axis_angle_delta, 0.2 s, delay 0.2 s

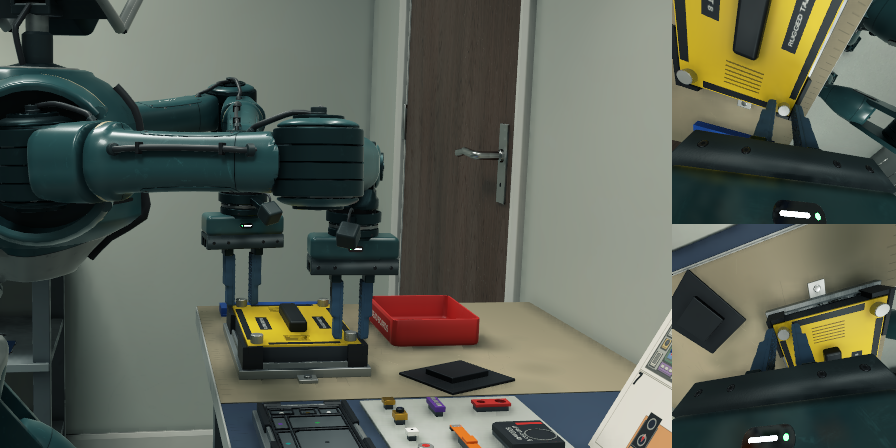R 420 -94 58, 0 -1 -100, -100 5 0, 23. L 300 107 57, 1 1 -100, -99 -13 -1, 23. Base. Camera 160 -1318 371, 19 97 -14, 98 -19 3

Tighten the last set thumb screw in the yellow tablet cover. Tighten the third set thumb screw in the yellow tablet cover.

right position: 0.1 0.0 0.0; rotation: 0.01 0.01 1.00 55.7
left position: 0.0 0.0 0.0; rotation: -0.01 -0.01 1.00 55.3
